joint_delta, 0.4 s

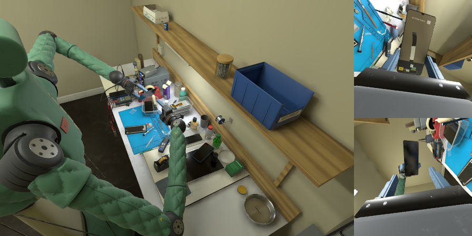R joints 40 29 -62 107 -55 37 17, 622 166 244, -16 99 0, 0 0 -100, 81. L joints 34 88 -63 135 -133 5 116, 573 304 259, 61 -69 -40, 33 -23 91, 67. Torso joints 758. Camera 319 -713 1043, 32 65 -70, 90 -43 1

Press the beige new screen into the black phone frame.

R508483486495487485510500 L505471440469444304456490
